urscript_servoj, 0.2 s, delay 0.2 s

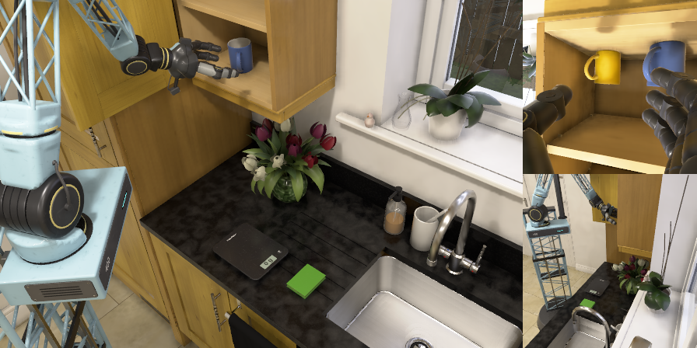R joints -70 21 4 128 -119 47 60, 416 598 607, 79 46 -42, -50 87 1, 95, tips 0 -60 176, 30 58 178, 0 58 178, -30 58 178. Torso joints 913. Camera 546 -774 1314, -2 77 -64, 100 -3 -8
servoj([-1.2195, 0.3615, 0.0754, 2.2389, -2.0800, 0.8216, 1.0428])
rq_move(96)
set_thumb([0.000, -0.060, 0.176])
set_index([0.030, 0.058, 0.178])
set_middle([0.000, 0.058, 0.178])
set_ring([-0.030, 0.058, 0.178])
set_torso([0.913])

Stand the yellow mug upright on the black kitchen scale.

servoj([-1.1470, 0.4105, 0.0374, 2.1742, -2.2290, 0.7890, 1.0037])
rq_move(104)
set_thumb([0.000, -0.056, 0.176])
set_index([0.030, 0.056, 0.178])
set_middle([0.000, 0.056, 0.178])
set_ring([-0.030, 0.056, 0.178])
